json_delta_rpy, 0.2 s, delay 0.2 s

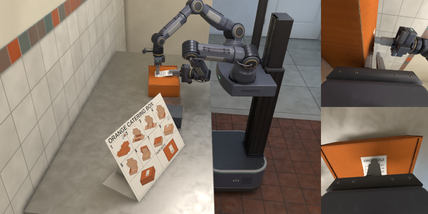R 570 -10 97, 0 0 -100, 1 -100 0, 0. L 482 -9 99, 94 -33 -9, 10 0 100, 10. Base. Camera 592 1837 1046, -2 -83 -55, -100 1 2

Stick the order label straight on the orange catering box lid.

{"right": {"position": {"x": 0.4, "y": -0.2, "z": -0.3}}, "left": {"position": {"x": -6.6, "y": 2.5, "z": 3.8}, "grip": 0.11}}
